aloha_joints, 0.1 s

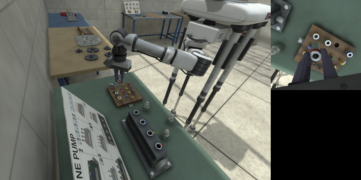R joints -40 102 80 89 78 100 94, 779 -53 192, 0 0 -100, 57 -82 -1, 21. Torso joints 584. Base. Camera 1063 439 596, -49 -60 -64, -81 58 8
[-0.699, 1.783, 1.399, 1.553, 1.358, 1.748, 1.642, 0.19, 0.584, 0.000, 0.000, 0.000]

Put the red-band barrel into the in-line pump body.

[-0.777, 1.798, 1.373, 1.518, 1.350, 1.780, 1.747, 0.12, 0.584, 0.000, 0.000, 0.000]
